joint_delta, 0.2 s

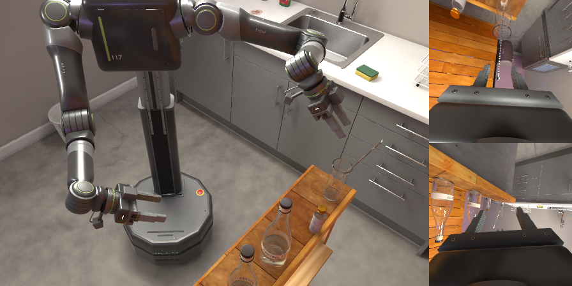R joints 50 -5 48 63 -87 -95, 616 90 112, -13 88 -46, -95 -25 -20, 70. L joints 16 76 110 -142 100 -106, 486 602 283, 35 60 -72, -87 50 -1, 48. Torso joints 915. Camera 1189 223 937, -71 3 -71, 3 100 0

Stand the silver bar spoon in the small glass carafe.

R501500498500501499500 L499507540512529528500
